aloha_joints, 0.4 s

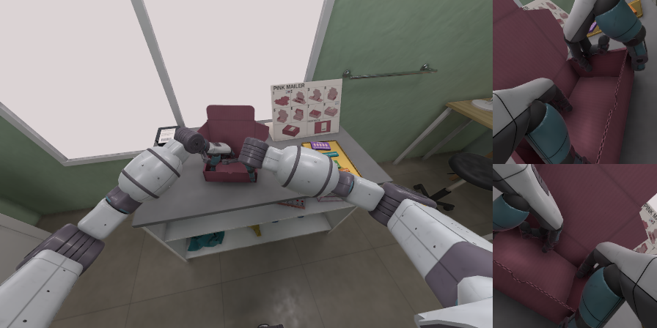R joints 69 36 -62 115 17 -95 68, 677 -107 52, 1 -11 -99, 98 -18 2, 59, tips 21 3 153, 22 111 155, 9 54 92. L joints 66 30 -49 94 55 -65 -9, 740 27 20, 0 0 -100, -60 80 0, 70, tips 22 3 152, 21 -120 154, 9 -54 93. Torso joints 460. Base. Head -8 49. Camera 197 -10 637, 66 -9 -75, -14 -99 0
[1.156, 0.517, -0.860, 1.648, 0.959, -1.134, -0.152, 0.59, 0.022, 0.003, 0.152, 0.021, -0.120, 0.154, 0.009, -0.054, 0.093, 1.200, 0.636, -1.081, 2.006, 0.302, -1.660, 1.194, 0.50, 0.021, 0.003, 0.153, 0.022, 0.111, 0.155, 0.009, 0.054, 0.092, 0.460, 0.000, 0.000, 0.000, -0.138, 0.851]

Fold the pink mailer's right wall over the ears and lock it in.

[1.137, 0.515, -0.864, 1.622, 0.948, -1.100, -0.170, 0.46, 0.020, -0.007, 0.154, 0.021, -0.106, 0.155, 0.008, -0.053, 0.094, 1.190, 0.625, -1.084, 1.968, 0.307, -1.654, 1.196, 0.50, 0.021, 0.004, 0.153, 0.016, 0.112, 0.154, 0.009, 0.054, 0.093, 0.458, 0.000, 0.000, 0.000, -0.139, 0.851]
